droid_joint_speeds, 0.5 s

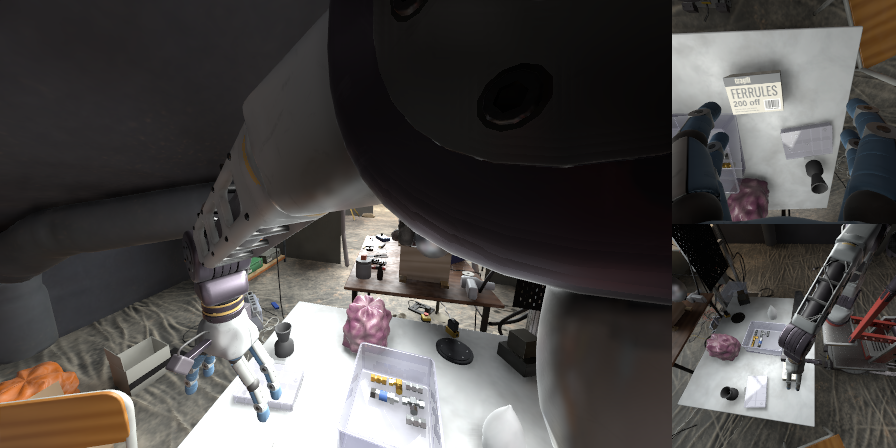R joints -58 21 97 0 61 -29, 600 462 975, 1 1 -100, 5 100 1, 126, tips 18 -73 147, 18 72 147, -18 72 147, -18 -72 147. Torso joints 310. Base. Camera 332 212 1336, 95 23 -21, 24 -97 0

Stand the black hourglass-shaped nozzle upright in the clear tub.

[0.19, 0.17, -0.15, 0.05, -0.13, 0.47, 0.25, 0.000, 0.028, 0.000, 0.000, -0.036, 0.001, 0.000, -0.036, 0.001, 0.000, 0.036, 0.001, 0.000, 0.001, 0.000, 0.000]
